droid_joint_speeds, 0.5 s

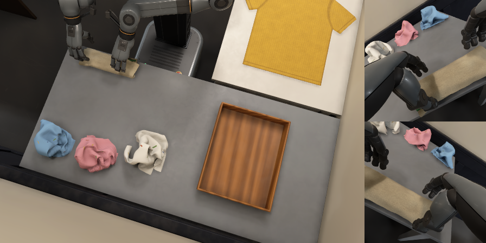R joints -28 28 -23 119 4 -47 32, 383 -214 67, -3 17 -99, 100 0 -3, 66, tips 17 6 123, 27 88 125, 6 88 124, -16 88 121. L joints 4 17 -68 100 -23 -67 81, 381 -66 69, -1 -17 -99, -100 -1 2, 66, tips 17 -6 123, 27 -88 125, 6 -88 124, -16 -88 121. Torso joints 820. Base. Camera 783 347 1165, -19 -6 -98, -30 95 0

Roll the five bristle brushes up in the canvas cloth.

[0.02, -0.04, -0.01, -0.14, -0.02, 0.10, -0.01, 0.31, 0.000, 0.000, 0.000, 0.000, 0.000, 0.000, 0.000, 0.000, 0.000, 0.000, 0.000, 0.000, 0.01, -0.06, -0.02, -0.19, -0.05, 0.11, 0.07, 0.32, 0.000, 0.000, 0.000, 0.000, 0.000, 0.000, 0.000, 0.000, 0.000, 0.000, 0.000, 0.000, 0.000, 0.000, 0.000, 0.000]
